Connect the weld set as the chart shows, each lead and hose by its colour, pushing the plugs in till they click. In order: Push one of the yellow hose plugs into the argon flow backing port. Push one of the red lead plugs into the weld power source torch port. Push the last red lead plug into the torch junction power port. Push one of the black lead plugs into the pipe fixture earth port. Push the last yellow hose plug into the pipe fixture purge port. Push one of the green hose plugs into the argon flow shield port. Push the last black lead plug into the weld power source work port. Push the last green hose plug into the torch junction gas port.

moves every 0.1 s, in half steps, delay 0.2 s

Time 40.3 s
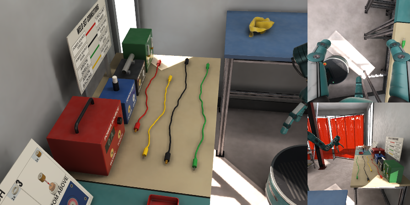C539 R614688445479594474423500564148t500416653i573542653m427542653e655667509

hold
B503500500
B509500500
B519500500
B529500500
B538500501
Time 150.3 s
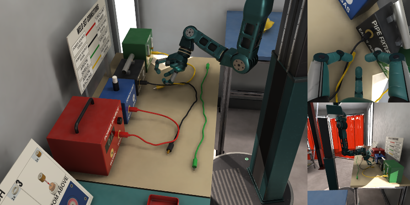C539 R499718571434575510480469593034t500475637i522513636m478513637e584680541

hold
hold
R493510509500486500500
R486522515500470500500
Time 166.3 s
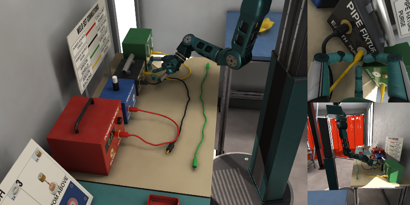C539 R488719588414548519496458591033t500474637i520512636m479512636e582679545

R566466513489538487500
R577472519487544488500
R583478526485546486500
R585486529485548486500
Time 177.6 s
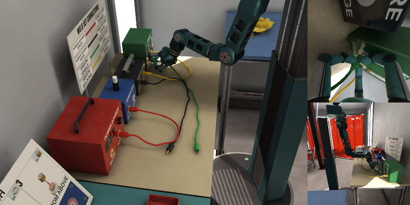C539 R489722618432551552481418554014t500483635i511507636m486508635e573677552

Rt500507496i496497497m509491492
R494500500t500506496i498498498m508492493
R490500501t500505497m507493495
Rt500502499i499500500m503497498
R500500500501498502500t500499500i501500501m499500500
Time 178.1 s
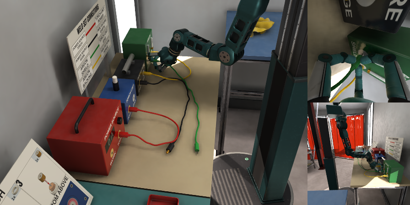C539 R489722618432551553481418554014t500484635i511506635m486508635e573677552

R522502496503486516500i502501501
R547504494506474528500t500498500m498501500
R543502495506480523500t500498500i503502500m498501500
Rt500500501i500500501m500500501
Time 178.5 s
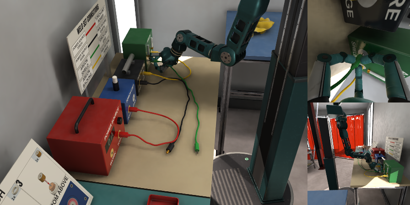C539 R493723617422543546484416551017t500482636i512507636m485509636e578678550

R498498501501498502500t500506498i493496496m507496496
R492502501t500512494i485492490m514492490
R490502501t500503501i500500501m502499501
R492500501t500500501i500500501m500500501
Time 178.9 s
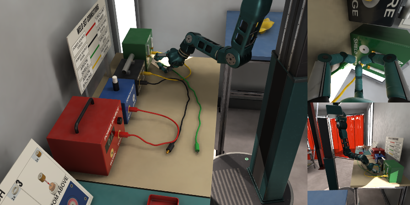C539 R495722617419538544486414549011t500484635i510506634m487507634e580679549

R490498501t500503499i496498498m505497498
R484498503t500499502i504502503m499501503
R480500503i505503503
R478500504
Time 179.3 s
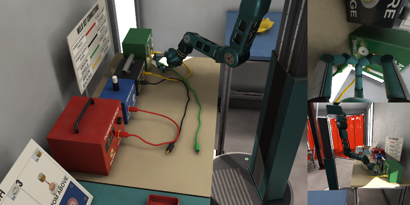C539 R492722617419538544486414549002t500489633i506503633m492505633e579678550

R480498503m498501501
R482498504
R490500501
hold
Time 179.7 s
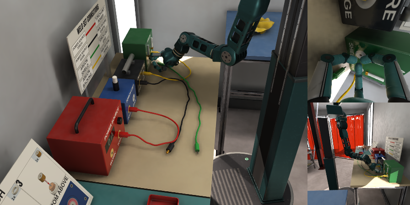C539 R488722618419538544486414549010t500486637i511507636m489506636e576677552

hold
R512498498t500498500i502501500m498501500
R526496495498500501500
R531492491489506500500t500492500i507504500m493504500
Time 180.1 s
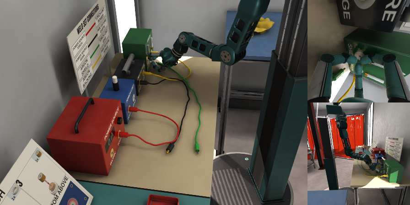C539 R488722618419538544486414549011t500486637i512507636m488507636e576678552

R529490492480512497500t500490500i509505500m491505500
R528494496471518497500
R530502502465524498500i505503500m495503500
R527508511461530497500
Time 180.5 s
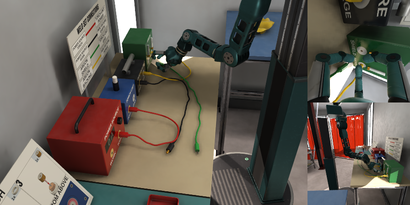C539 R493721617422544544488420558027t500477637i519511636m481511636e578678550

R522510520458534496500
R513512519457532494500
R507512514457530492500
R505510513461528493500
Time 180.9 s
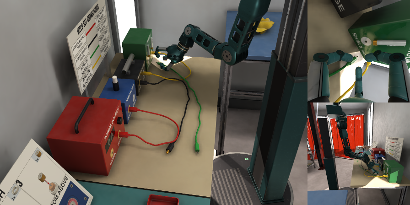C539 R500723620435561545504443582034t500475637i522513636m478513636e577677555

R507512514467524491500
R507510513473518490500
R504508511480512492500
hold
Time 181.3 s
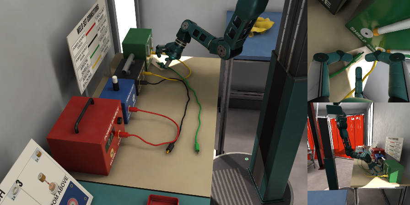C539 R501726622446575539517464592034t500475637i522513636m478513636e572675562

R501502504497502499500
R500500500
hold
hold
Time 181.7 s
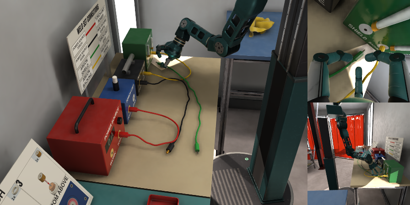C539 R501727623449578537519468593034t500475637i522513636m478513636e571674564

hold
R493508511500498500500
R487516522500496500500
R486522520500496500500
R489524512
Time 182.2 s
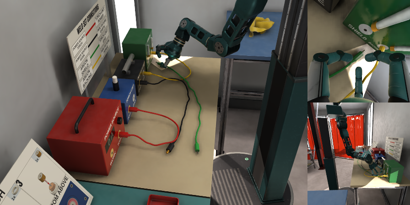C539 R501727624449578537518468593034t500475637i522513636m478513636e571673564

R493518505
R496512501t500504500i498499500m502499500
R498508501t500506500i496498500m504498500
R500508500m504498500
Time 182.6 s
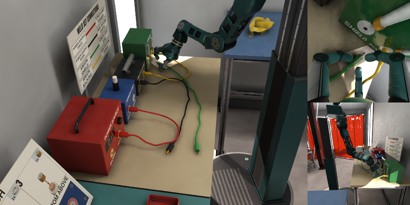C539 R498732627448578536517468593034t500475637i522513636m478513636e568671569

R500506500t500504500i496498500m504498500
R500508500t500503500i496498500m504498500
R500510500t500503500i496498500m504498500
R500510500t500503500i496498500m504498500
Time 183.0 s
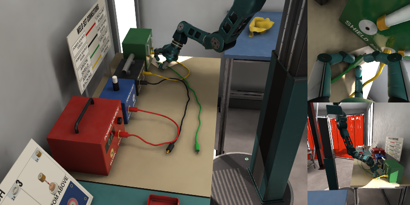C539 R498733627448578536517468593024t500481637i518510636m482510636e568671569

R500510500t500499500i496498500m499500500
Ri496498500
Ri496498500
Ri496498500
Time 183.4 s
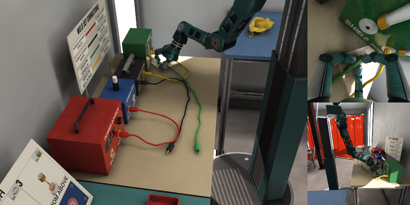C539 R498733627448577536517468593017t500483636i513508636m484509636e568671569

Rt500502499i498499498m502499499
Rt500504498i496498497m504498498
hold
R499510498m504498498
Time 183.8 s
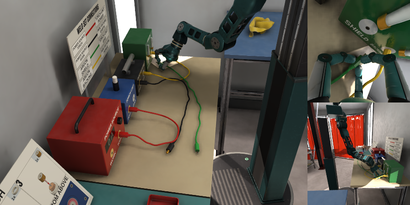C539 R498733627448577536517468593016t500483636i512507636m484509635e567671569

Rt500504498i496498498m505497498
Ri496498498m506497497
Rt500505497i496497497
Rt500506497i495497497m507496496
Rt500506496m508495495
R499504498t500507496i495497498m509495495
R499498498i495497498
R499490498t500508495i495497497m511494493
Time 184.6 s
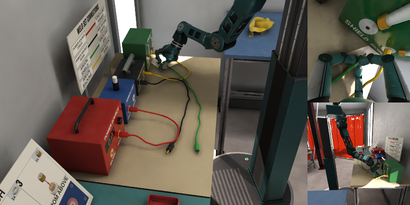C539 R498733627448577536517468593013t500483636i507504632m484509636e568671569

R499480498t500509495
R502470489505498502500t500507496i499499500m508495495
R505468477511494502500
R510470473521488499500i500500502m509495495
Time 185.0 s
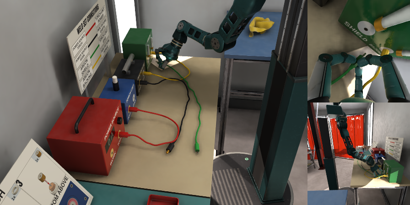C539 R498730627448577536517468593010t500484637i504502630m484509637e569672567

R510470480528482496500
R509476484534478494500
R506482487540474492500
R498486484542470492500
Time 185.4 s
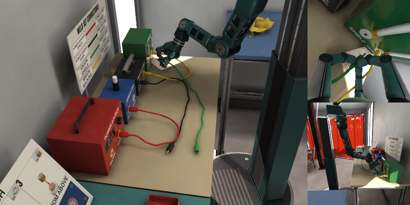C539 R500723622445572543507453588010t500484637i504502631m484509637e573676559

R489490481540468494500
R484496480536472494500
R481502483530476496500
R478508491525482498500
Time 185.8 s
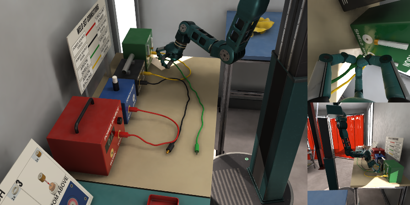C539 R499721619438561550487430570010t500484637i504502631m484509637e576678552

R480512497519488500500
R487508498
hold
R500500500500500500500
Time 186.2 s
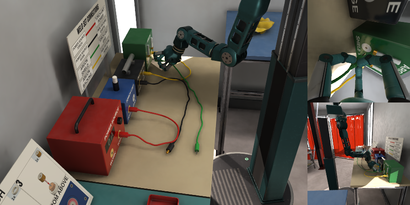C539 R494722617433554552478420555010t500484637i504502632m484509637e576678550

hold
R500500500
R497498499501498496500
R492498496499494492500
R490496495499494490500
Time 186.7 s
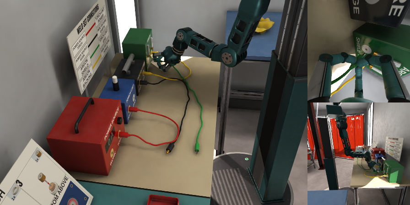C539 R494722617434554552477420555010t500484637i504502632m484509637e575678550

R490498495497494492500i499499500
R493498498498496494500
hold
hold
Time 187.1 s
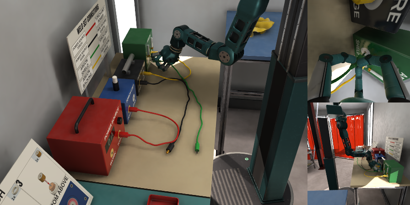C539 R492722616435559548470422555010t500484637i504502632m484509637e573677553

hold
R498500501
R495502504500498500500
R493502505
R495500504
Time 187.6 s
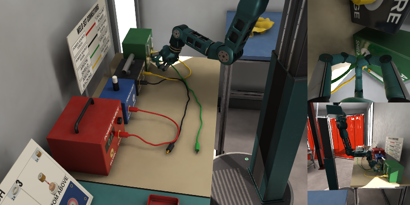C539 R492722616435559548470422555010t500484637i504502632m484509637e572677553

R494500502
R494500500
R492500501
R490500501i499499499m510495494
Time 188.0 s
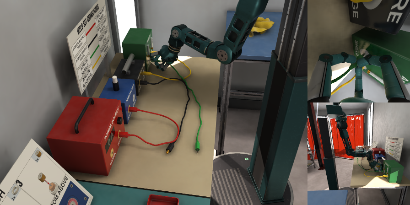C539 R491722617435559548469422555009t500484637i504502632m484509637e571676554

Rt500508496i498499499m511494493
Rt500508495m512493492
Rt500509495i498499499
hold
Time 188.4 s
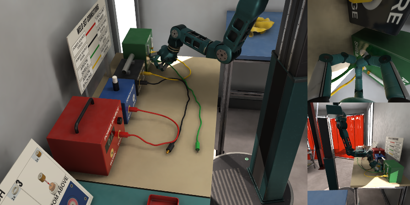C539 R490722617435559548469422555008t500484637i502501631m484509637e571676554

hold
Rt500507495i501501501m511494493
Rt500505496i504502503m508496495
Rt500504497i505503504m507496496
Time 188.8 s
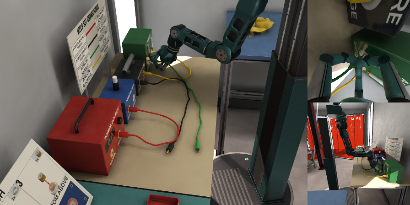C539 R489722617435559547469422555007t500485637i501501630m484509638e570676554

R501498497
R502498495i502501501
hold
R499500498
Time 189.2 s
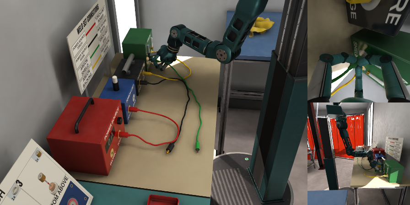C539 R490722617435559548469422554011t500485637i505503634m484509638e570676554

R496500499
R492500501
hold
hold
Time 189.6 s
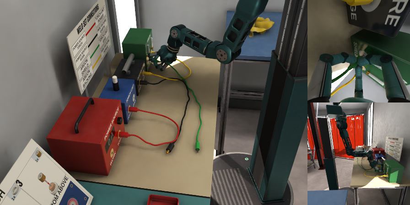C539 R489722617435559548469422555011t500485637i506503633m484509638e570676554

hold
R496500501t500505496i499499499m509495494
R492500503t500504497i501500500m507496495
R488500502i500500499
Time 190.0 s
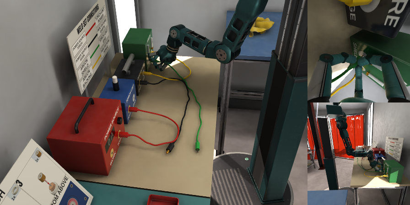C539 R489722617435559547469422555011t500485637i506503633m484509638e570676554

R488498502t500505497i499499500m508496495
R490500501t500506496i498499498m509495494
Rt500507495i497498498m510494493
Rt500508495m512494492
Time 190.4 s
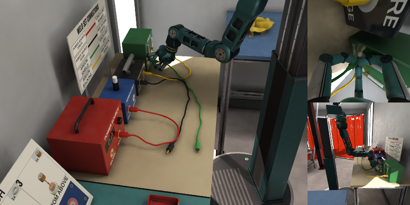C539 R488722617435559548469422555011t500484637i505503633m484509637e569676555

Ri497498498m513493492
Rt500508495m513493492
R498500501501500502500t500507496m511494493
R500498500503494520500t500503498i501500500m505498497
R501498497506486540500t500499500i501501501m499500500
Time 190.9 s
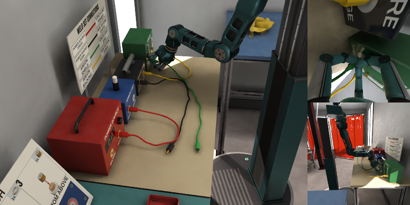C539 R487722617434559548470422554007t500485637i501501630m484509637e569675555

R508498499506488540500i502501501
R515502499504494524500t500498500i503502501m498501500
R528506496503498509500t500497500m498501500
R542508493t500495500i504503501m496502500
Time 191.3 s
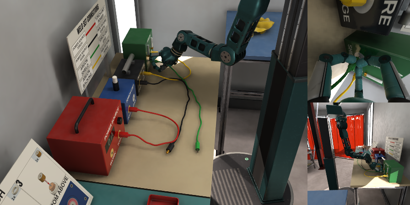C539 R488721617419540544485415550010t500484637i503502631m483510637e576678551

R536504494t500491500i515509503m492505499
R518500498t500488501i520511504m489506501
Ri517510504m493504500
Rt500495500m498501499
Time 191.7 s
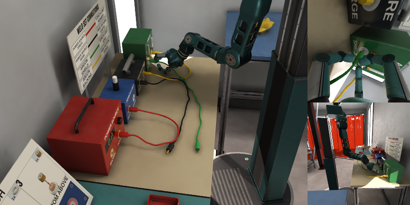C539 R495722616419538544486414549031t500474637i516509634m476514637e580679548

Ri505503501
Rt500500499i502501501
R501504502t500502499i496498501m504498500
R500510506t500507499i491495500m509495500
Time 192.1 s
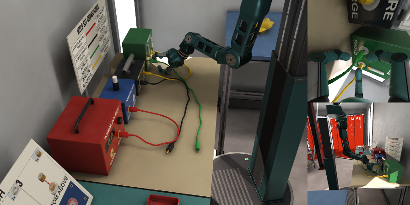C539 R494722616419538544486414549044t500469637i526515636m474515636e580679548

R500510511t500512500i490494500m510494500
R496504508t500511500i490494500m510494500
R495498504t500509500i496497500m504497500
R492494503t500507500i496498500m504497500
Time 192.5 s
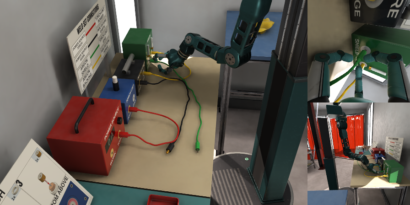C539 R495724617419539544486414549025t500478637i517510637m482510637e580679549

R490494501t500502500m503498500
R486496503i499500500m501499500
R480496505t500501499i496498498m503498498
R477496506t500503499i495497497m504497497
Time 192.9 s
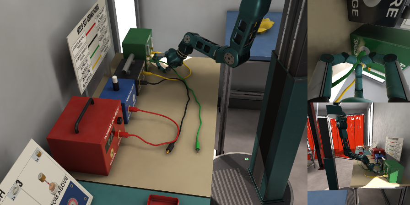C539 R493723617419539544486414549013t500485636i513507637m487507637e579678550

R475496507t500503499
R469496509
R467496508
hold
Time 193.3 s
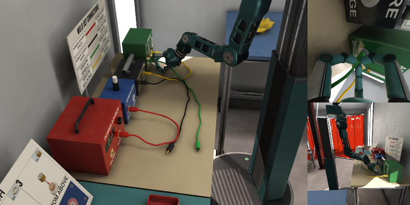C539 R491723618419539544486414550013t500485635i511507636m487508636e577678551

R475496507501498502500
hold
hold
R489496504
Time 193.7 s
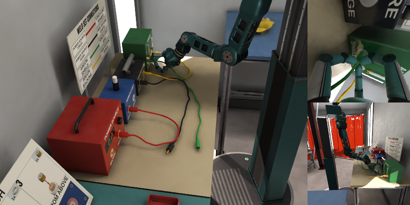C539 R490723618419539544485415550013t500485634i511506635m486508636e576678552

R499496503t500502500i497498499m504498499
R503498501t500501499i500500499m501499499
R506498500t500500499i501501500m499500499
R514494497t500498499i502501500m498501499
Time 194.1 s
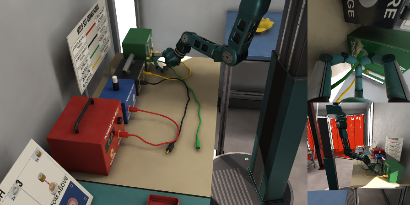C539 R490722618419539544486414549012t500485635i510506635m487508636e577678551

R523486492t500495501i506504501m496503501
R529474481499500498500t500489502i511506501m491505501
R530464466498496494500t500490502i511506501m491505501
R527460437495492491500
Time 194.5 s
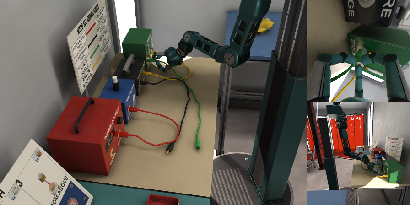C539 R495719616419539544485414550022t500480635i516509636m483510636e580679548

R524460413492486490500
R519466393492482488500
R515472382490478489500
R512482377488476489500
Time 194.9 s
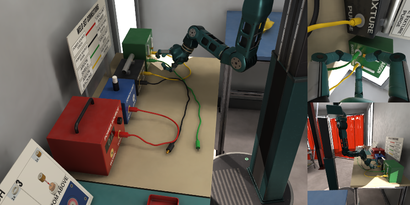C539 R499712602419546536477418552037t500473636i523513636m477513636e585680542

R509490376488472489500
R506496375486470490500
R504498373486470490500
R504500373486468490500
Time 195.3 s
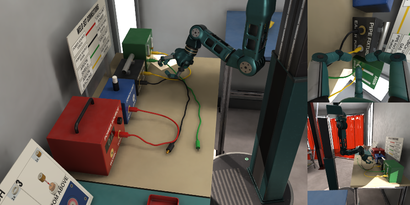C539 R502709573418556515459425552038t500473636i523513636m477514636e593680534

R504502373486466490500
R502502374486466490500
R502504374486466490500
R501506372486464490500
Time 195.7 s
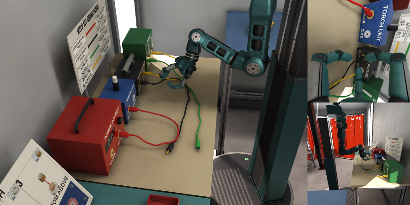C539 R503709546422562492443434548038t500473636i523513636m477514636e596680534

R501508372486464490500
R501508372486462490500
R501508372486464490500
R501510372487464488500
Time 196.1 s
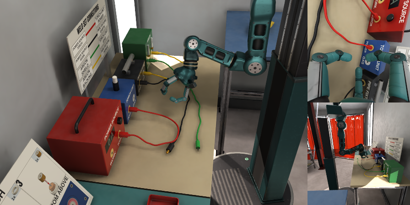C539 R503710522430565471429441539038t500473636i523513636m477514636e595680536

R501514372489466487500
R502516374490466484500
R501520379492468484500
R501524389496472482500
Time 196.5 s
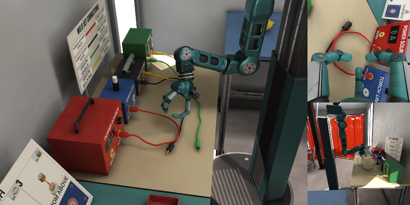C539 R504713496445567450417450525038t500473636i523513636m477514636e586680537

R501530406498478482500
R499532430500484483500
R497532456504492486500
R499520479
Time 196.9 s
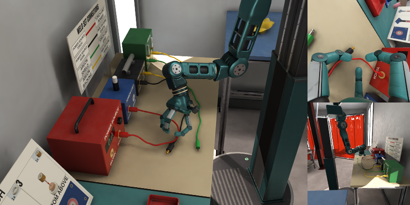C539 R505718474464572440408462510038t500473636i523513636m477514636e573678532

R500508494
hold
hold
R489506481t500498500i502501500m499501500
